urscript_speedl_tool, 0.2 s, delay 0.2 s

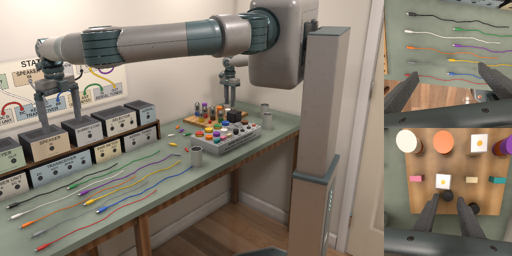R 209 684 2080, 0 100 -1, -64 0 77, 39. L -466 435 1157, 0 100 0, 51 0 86, 128. Base. Camera 1577, -1 37 93, 100 3 0

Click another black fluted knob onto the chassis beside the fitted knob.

speedl(in_tool([0.001, 0.002, 0.002, 0.00, 0.00, 0.00]), a=5) # right
rq_move(178) # right
speedl(in_tool([0.000, 0.000, 0.000, 0.00, 0.00, 0.00]), a=5) # left
rq_move(0) # left
set_base([0.000, 0.000, 0.00])
